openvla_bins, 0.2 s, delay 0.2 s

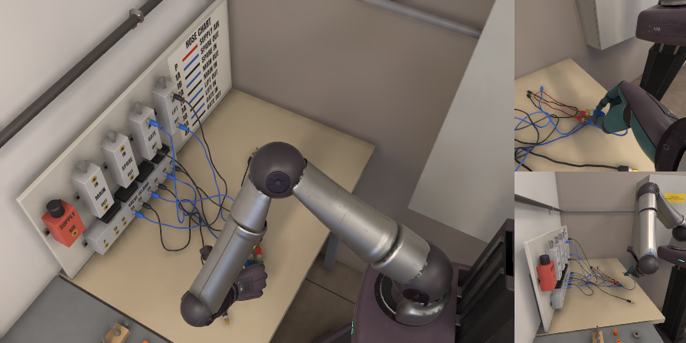R -25 224 1267, -9 -11 99, 99 -11 8, 2, tips 17 36 124, 16 60 125, 6 45 64, -10 42 58, -22 41 52. Base. Camera 1280, 0 -59 -80

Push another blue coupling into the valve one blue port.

112 156 135 127 125 124 0 128 128 128 128 128 128 128 128 128 128 128 128 128 128 128 128 128 128
